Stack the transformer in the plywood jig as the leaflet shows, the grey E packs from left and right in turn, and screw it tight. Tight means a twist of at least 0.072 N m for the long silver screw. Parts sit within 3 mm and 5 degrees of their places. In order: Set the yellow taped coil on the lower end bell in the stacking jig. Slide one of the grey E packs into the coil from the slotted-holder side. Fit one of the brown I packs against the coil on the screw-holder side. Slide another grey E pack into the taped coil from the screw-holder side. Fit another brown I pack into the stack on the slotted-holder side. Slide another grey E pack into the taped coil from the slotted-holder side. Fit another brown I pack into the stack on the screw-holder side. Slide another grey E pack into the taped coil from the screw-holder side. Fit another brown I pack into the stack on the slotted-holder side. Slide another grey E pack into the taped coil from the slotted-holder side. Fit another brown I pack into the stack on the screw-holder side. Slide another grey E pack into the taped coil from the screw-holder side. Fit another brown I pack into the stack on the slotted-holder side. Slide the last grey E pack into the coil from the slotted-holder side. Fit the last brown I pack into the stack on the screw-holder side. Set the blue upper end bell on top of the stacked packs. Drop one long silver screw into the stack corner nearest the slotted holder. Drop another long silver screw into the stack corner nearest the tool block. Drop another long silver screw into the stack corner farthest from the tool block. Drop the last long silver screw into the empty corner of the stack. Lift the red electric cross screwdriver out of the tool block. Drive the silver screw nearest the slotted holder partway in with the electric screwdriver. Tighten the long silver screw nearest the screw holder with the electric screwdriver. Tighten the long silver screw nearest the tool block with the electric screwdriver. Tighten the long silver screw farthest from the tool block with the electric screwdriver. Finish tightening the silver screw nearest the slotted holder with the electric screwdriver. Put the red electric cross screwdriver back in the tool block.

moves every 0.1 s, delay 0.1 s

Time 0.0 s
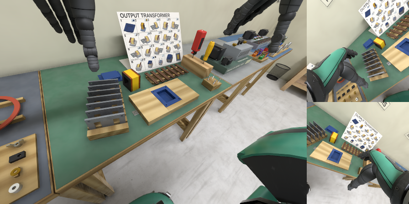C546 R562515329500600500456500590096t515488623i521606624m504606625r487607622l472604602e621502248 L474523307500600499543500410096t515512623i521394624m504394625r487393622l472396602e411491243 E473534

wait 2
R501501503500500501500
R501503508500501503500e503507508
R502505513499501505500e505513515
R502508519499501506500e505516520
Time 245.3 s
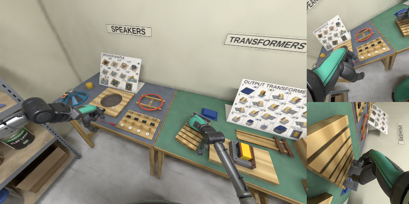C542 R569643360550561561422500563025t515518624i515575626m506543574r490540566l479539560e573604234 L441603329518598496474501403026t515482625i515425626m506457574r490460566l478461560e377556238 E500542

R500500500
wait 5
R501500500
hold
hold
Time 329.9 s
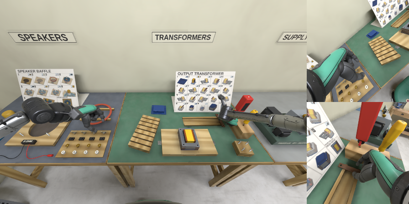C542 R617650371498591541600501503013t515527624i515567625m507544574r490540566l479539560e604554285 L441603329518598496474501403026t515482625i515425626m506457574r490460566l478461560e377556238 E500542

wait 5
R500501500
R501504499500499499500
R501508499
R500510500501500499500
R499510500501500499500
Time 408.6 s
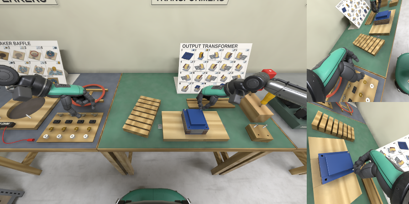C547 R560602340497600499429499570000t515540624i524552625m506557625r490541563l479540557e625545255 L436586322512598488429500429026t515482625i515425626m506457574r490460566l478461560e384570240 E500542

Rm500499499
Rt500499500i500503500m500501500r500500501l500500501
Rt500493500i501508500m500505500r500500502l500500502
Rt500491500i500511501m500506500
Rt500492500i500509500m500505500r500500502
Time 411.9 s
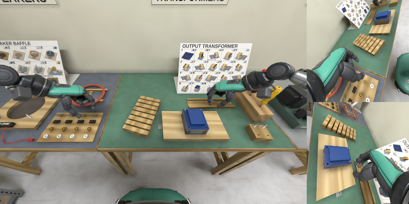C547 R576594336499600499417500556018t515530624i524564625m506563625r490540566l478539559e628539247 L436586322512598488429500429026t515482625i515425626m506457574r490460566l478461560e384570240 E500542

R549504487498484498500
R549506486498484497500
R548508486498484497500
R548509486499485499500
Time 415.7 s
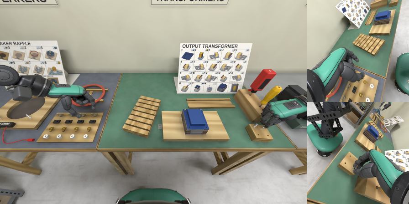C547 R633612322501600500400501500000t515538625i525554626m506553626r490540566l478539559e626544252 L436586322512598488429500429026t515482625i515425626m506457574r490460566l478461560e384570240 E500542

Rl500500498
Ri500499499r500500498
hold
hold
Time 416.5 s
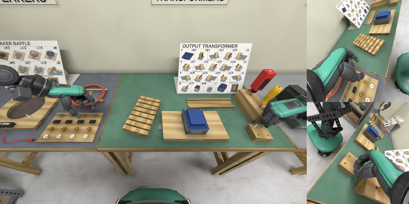C547 R633611321501600500400501500001t515539625i524555625m506555625r491540563l478539557e626544252 L436586322512598488429500429026t515482625i515425626m506457574r490460566l478461560e384570240 E500542

R500484500
R498481500
R493478500499501499500
R485475500499502499500
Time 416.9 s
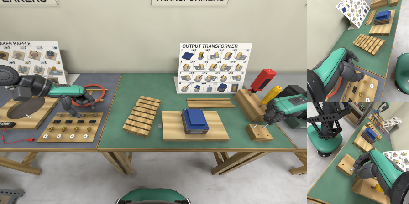C547 R632604322502600500400502500001t515539625i524555625m506555625r491540563l478539557e627541250 L436586322512598488429500429026t515482625i515425626m506457574r490460566l478461560e384570240 E500542

R474472501498503498500
R463471501498504497500
R456472502497505497500
R452473502496504498500
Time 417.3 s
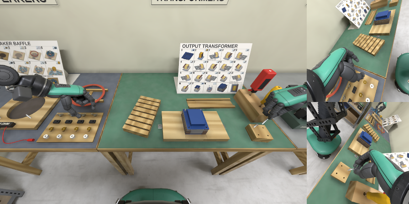C547 R620592322506600497400506505001t515539625i524555625m506555625r491540563l478539557e628537245 L436586322512598488429500429026t515482625i515425626m506457574r490460566l478461560e384570240 E500542

R450474502496502499500
R450476501496501500500
R449478501495500500500
R448479501495498501500
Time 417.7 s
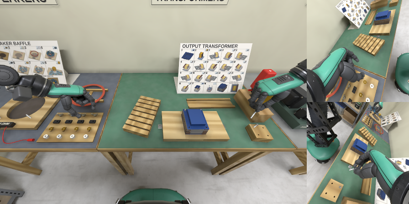C547 R598581323507599491401508508001t515539625i524555625m506555625r491540563l478539557e628537248 L436586322512598488429500429026t515482625i515425626m506457574r490460566l478461560e384570240 E500542

R447481501495497502500e493504523
R447485500495495503500
R447488499496493504500
R446493497497492505500
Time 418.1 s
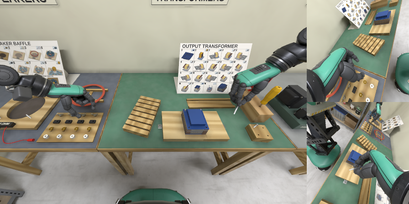C547 R575574323505599484400506502001t515539625i524555625m506555625r491540563l478539557e624540258 L436586322512598488429500429026t515482625i515425626m506457574r490460566l478461560e384570240 E500542

R447500496500490506500
R449508494502489505500
R455519492506489504500
R462527491509490503500
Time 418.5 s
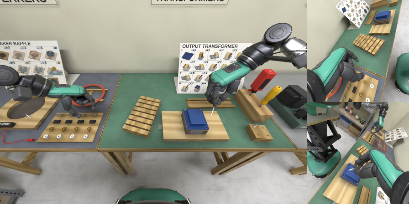C547 R552575321501599485401499486001t515539625i524555625m506555625r491540563l478539557e619545267 L436586322512598488429500429026t515482625i515425626m506457574r490460566l478461560e384570240 E500542

R473530491510492502500e499507499
R482529492509494501500
R492521495506497500500
R497512498503499500500
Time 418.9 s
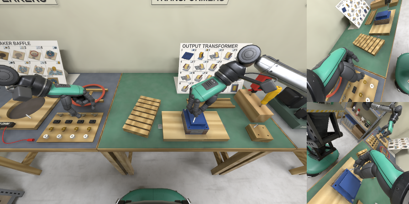C547 R542587318500600499403500475001t515539625i524555625m506554625r491540563l478539557e619548266 L436586322512598488429500429026t515482625i515425626m506457574r490460566l478461560e384570240 E500542

hold
R500501500501500500500
hold
hold
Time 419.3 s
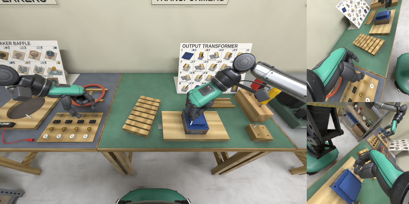C547 R541589317500600501403500475001t515539625i524555625m506554625r491540563l478539557e619548265 L436586322512598488429500429026t515482625i515425626m506457574r490460566l478461560e384570240 E500542

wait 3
R500501499
R500503499501500500500
R501505499
R501507499502500501500
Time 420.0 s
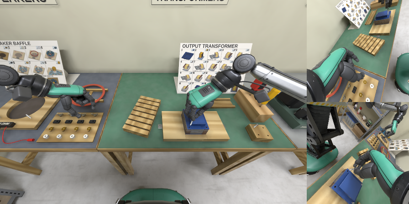C547 R541590317500600502403500475001t515539625i524555625m506554625r491540563l478539557e619548265 L436586322512598488429500429026t515482625i515425626m506457574r490460566l478461560e384570240 E500542

R501508499
R501507499
R500505499
R500503500
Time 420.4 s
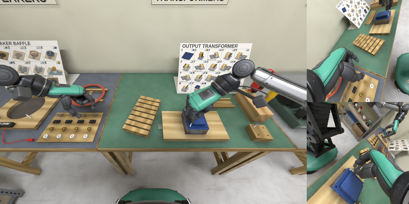C547 R542593317499600503403500475001t515539625i524555625m506554625r491540563l478539557e620549263 L436586322512598488429500429026t515482625i515425626m506457574r490460566l478461560e384570240 E500542

R500501500
hold
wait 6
R500500500
hold
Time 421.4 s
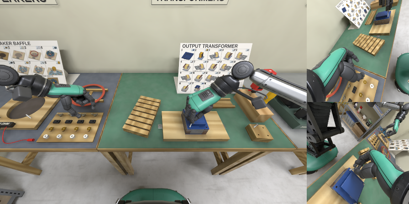C547 R542594317499600503403500475001t515539625i524555625m506554625r491540563l478539557e620549263 L436586322512598488429500429026t515482625i515425626m506457574r490460566l478461560e384570240 E500542

hold
R499501500
hold
R500501500
R500501500
R500502500
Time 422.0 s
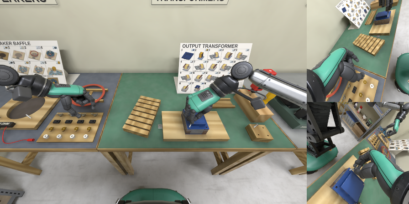C547 R541595317499600503403500475001t515539625i524555625m506554625r491540563l478539557e620549263 L436586322512598488429500429026t515482625i515425626m506457574r490460566l478461560e384570240 E500542

R499502501
R499502501
R500503500
R500503500
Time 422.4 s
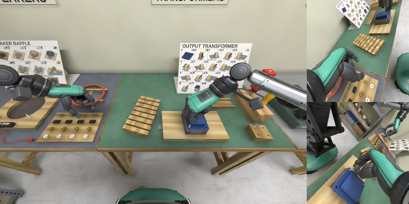C547 R541596317499600503403500475001t515539625i524555625m506554625r491540563l478539557e619550264 L436586322512598488429500429026t515482625i515425626m506457574r490460566l478461560e384570240 E500542

R500504500
R500504500
R500505500
R500505500
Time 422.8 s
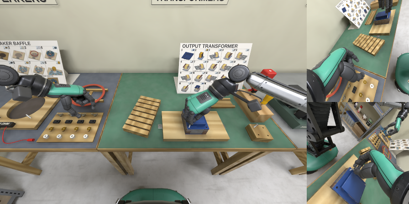C547 R541597317499600503403500475001t515539625i524555625m506554625r491540563l478539557e619550264 L436586322512598488429500429026t515482625i515425626m506457574r490460566l478461560e384570240 E500542

R500505500
R500505500
R500505500
R501504500
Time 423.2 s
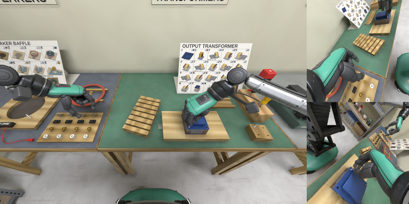C547 R541600317499600503403500475001t515539625i524555625m506554625r491540563l478539557e619551264 L436586322512598488429500429026t515482625i515425626m506457574r490460566l478461560e384570240 E500542

hold
R500501500
hold
hold
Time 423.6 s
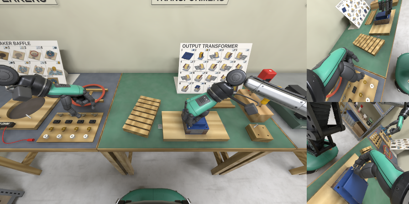C547 R541601317499600503403500475001t515539625i524555625m506554625r491540563l478539557e619551263 L436586322512598488429500429026t515482625i515425626m506457574r490460566l478461560e384570240 E500542

hold
Rt500501500i500499500
Rt500501500i500499500m500499500
Rt500499500i500501500m500501500
Rt500498500i500502500m500502500
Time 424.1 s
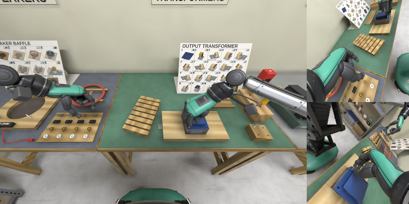C547 R541601317499600503403500475001t515539625i524555625m506554626r491540563l478539557e619551263 L436586322512598488429500429026t515482625i515425626m506457574r490460566l478461560e384570240 E500542

Rt500497500i500503500m500503500
Rt500497500i500503500m500504500
Rt500493500i500507500m500507500r500500501l500500501
Ri500505500r500500502
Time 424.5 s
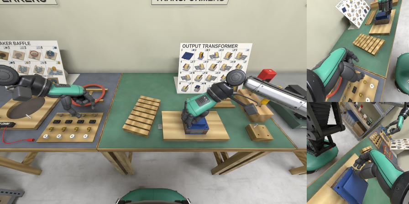C547 R541601317499600503403500475008t514535625i524558625m506558626r491540563l478539557e619551263 L436586322512598488429500429026t515482625i515425626m506457574r490460566l478461560e384570240 E500542

Rl500500502
Rr500500502
hold
Ri499501500
hold
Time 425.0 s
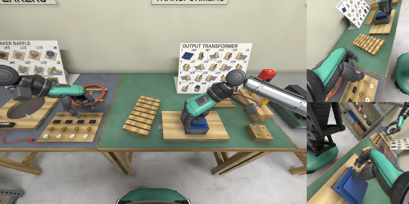C547 R541601317499600503403500475018t515530625i523563625m506563626r491540566l478539559e619551263 L436586322512598488429500429026t515482625i515425626m506457574r490460566l478461560e384570240 E500542

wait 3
R500497499
R500494499
R500489500
R500484500
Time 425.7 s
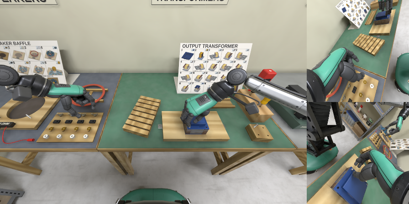C547 R541598317499600503403500475018t515530625i523563625m506563626r491540566l478539559e619551263 L436586322512598488429500429026t515482625i515425626m506457574r490460566l478461560e384570240 E500542

R500484500
R500488500
R500492500
hold
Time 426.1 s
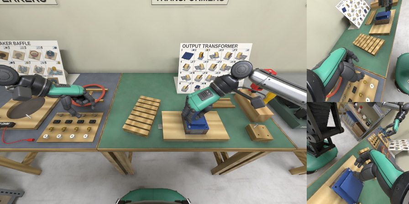C547 R541593317499600503403500475018t515530625i523563625m506563626r491540566l478539559e619549264 L436586322512598488429500429026t515482625i515425626m506457574r490460566l478461560e384570240 E500542

hold
hold
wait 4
R506500500
R513501500500501500500
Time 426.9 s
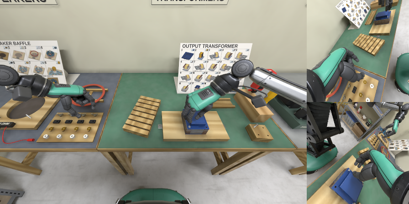C547 R541593317499600503403500475018t515530625i523564625m506563626r491540566l478539559e620549263 L436586322512598488429500429026t515482625i515425626m506457574r490460566l478461560e384570240 E500542

R525504501500502500500
R535506502500503500500
R545507503500504500500
R551507504500505500500
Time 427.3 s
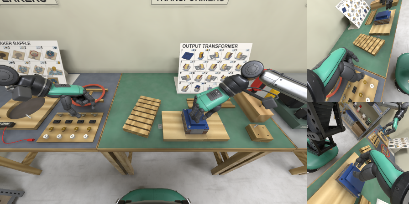C547 R553595318499600503402500478018t515530625i523564625m506563626r491540566l478539559e624546256 L436586322512598488429500429026t515482625i515425626m506457574r490460566l478461560e384570240 E500542

R554508504499505500500
R554508504499505500500
R553508504499505499500
R553508503499505499500
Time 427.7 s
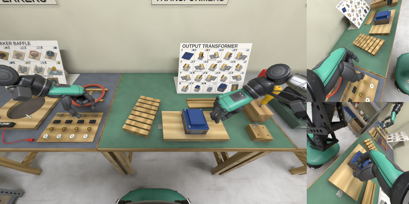C547 R577599320499600502401500486018t515530625i523564625m506563626r491540566l478539559e627541247 L436586322512598488429500429026t515482625i515425626m506457574r490460566l478461560e384570240 E500542

R553508503500505500500
R554509504500505499500
R554509504499505499500
R552508503499504499500
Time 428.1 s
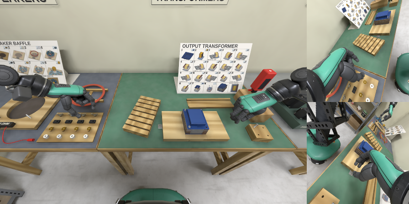C547 R600602321500600502400500493018t515530625i523564625m506563626r491540566l478539559e628540245 L436586322512598488429500429026t515482625i515425626m506457574r490460566l478461560e384570240 E500542

R547507503500504500500e499500505
R540506503500504500500
R529504503500503499500
R517503501
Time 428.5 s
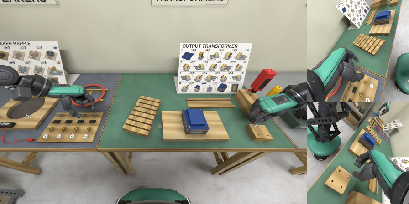C547 R619605322500600501400500499018t515530625i523564625m506563626r491540566l478539559e627541248 L436586322512598488429500429026t515482625i515425626m506457574r490460566l478461560e384570240 E500542

hold
R502500500
hold
hold
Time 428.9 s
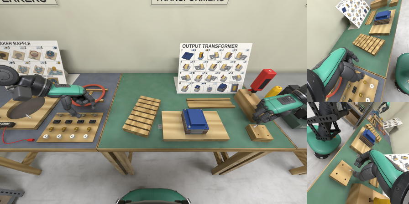C547 R623606323501600501400501500018t515530625i523564625m506563626r491540566l478539559e627541248 L436586322512598488429500429026t515482625i515425626m506457574r490460566l478461560e384570240 E500542

R499499500
hold
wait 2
R500502500
R500505500499500500500
